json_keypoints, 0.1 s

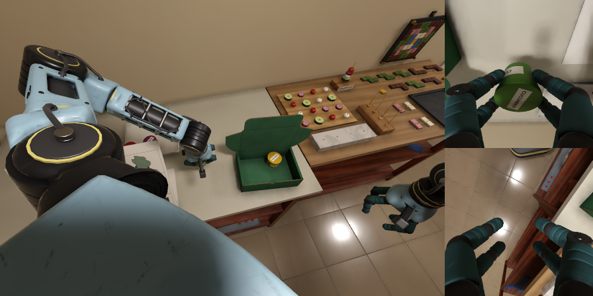R 497 -181 208, -1 0 -100, 14 99 0, 39, tips 18 -27 131, 19 28 132, -19 28 131, -19 -27 131. L 325 350 132, 18 24 -95, -80 60 0, 33, tips 19 24 130, 19 -25 131, -19 -28 131, -19 27 131. Base. Head 41 56. Camera 107 48 740, 42 37 -83, 66 -75 0
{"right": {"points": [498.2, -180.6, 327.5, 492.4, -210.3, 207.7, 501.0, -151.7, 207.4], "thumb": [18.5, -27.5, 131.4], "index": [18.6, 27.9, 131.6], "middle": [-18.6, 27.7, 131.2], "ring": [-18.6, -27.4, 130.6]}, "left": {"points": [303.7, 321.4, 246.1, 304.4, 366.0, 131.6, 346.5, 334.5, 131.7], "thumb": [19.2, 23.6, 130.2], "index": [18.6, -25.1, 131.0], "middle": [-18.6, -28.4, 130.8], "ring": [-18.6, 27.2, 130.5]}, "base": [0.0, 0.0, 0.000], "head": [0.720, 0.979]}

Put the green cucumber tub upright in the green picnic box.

{"right": {"points": [498.1, -180.9, 327.7, 492.4, -210.4, 207.8, 501.0, -151.8, 207.6], "thumb": [18.5, -27.4, 131.4], "index": [18.6, 28.0, 131.6], "middle": [-18.6, 27.8, 131.1], "ring": [-18.6, -28.4, 130.2]}, "left": {"points": [297.6, 266.0, 247.5, 305.7, 305.0, 132.7, 334.6, 280.7, 132.7], "thumb": [18.4, 9.7, 125.9], "index": [18.6, -1.8, 122.5], "middle": [-18.6, -4.1, 123.4], "ring": [-18.6, 4.4, 123.1]}, "base": [0.0, 0.1, 0.000]}
